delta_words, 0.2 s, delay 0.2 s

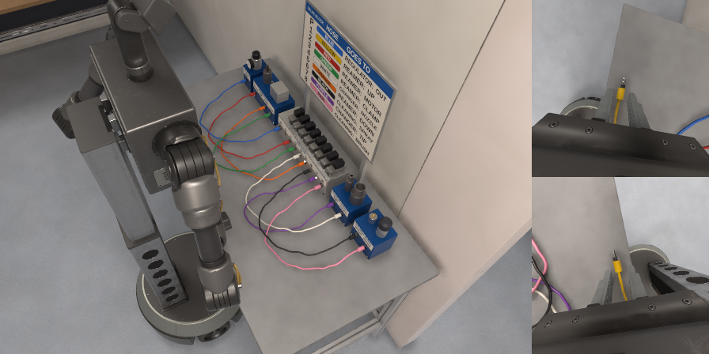R -165 1386 690, 12 97 -23, -89 0 -46, 25. L -478 1386 1302, -10 94 32, 89 -6 46, 25. Base. Camera 1437, 0 82 58, 100 0 0

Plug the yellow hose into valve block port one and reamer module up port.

R right 8 down 32 near 1 cw 1 L right 6 down 33 away 1 tipnear 1 tipleft 3 B500500500
